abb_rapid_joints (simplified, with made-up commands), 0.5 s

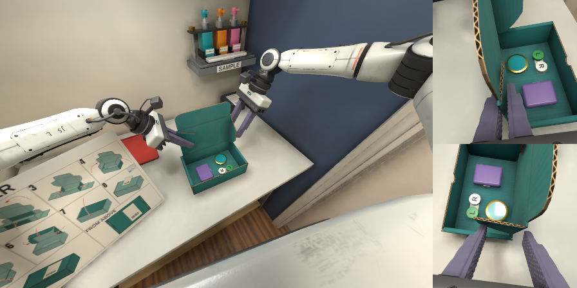R joints 104 45 -117 77 128 -69 104, 533 -222 151, -5 41 -91, 99 12 0, 56. L joints 83 29 -93 86 -74 48 -35, 524 -32 138, 7 -64 -77, -99 -12 0, 8. Torso joints 384. Base. Head -17 49. Camera 144 -23 550, 63 -20 -75, -30 -95 0
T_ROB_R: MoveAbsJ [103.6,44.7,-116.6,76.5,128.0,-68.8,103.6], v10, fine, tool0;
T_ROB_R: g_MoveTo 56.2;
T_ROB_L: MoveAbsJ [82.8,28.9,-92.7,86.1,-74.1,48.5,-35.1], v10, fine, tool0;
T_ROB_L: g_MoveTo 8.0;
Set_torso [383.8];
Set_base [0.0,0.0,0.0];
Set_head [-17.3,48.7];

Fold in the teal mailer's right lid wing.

T_ROB_R: MoveAbsJ [95.7,43.6,-111.4,71.8,137.7,-66.1,96.2], v100, fine, tool0;
T_ROB_R: g_MoveTo 17.5;
T_ROB_L: MoveAbsJ [82.8,28.8,-92.8,86.1,-74.5,48.1,-34.5], v10, fine, tool0;
T_ROB_L: g_MoveTo 0.1;
Set_head [-17.2,48.7];
